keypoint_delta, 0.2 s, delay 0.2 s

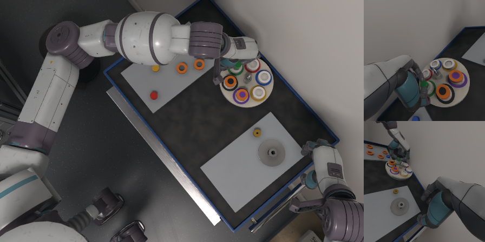R 346 887 25, 0 100 1, 27 -1 96, 46, tips 21 25 153, 34 92 155, 9 91 155. L 175 973 351, 0 100 0, -94 0 -34, 8, tips 24 -37 133, 27 -76 135, 9 -55 79. Base. Camera 1042, 0 99 17, 100 0 0

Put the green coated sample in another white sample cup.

R500500500499500495501500504t500500500i500500500m500500500 L496511513516499475500499469t502486494i502514493m500500500 B500500500
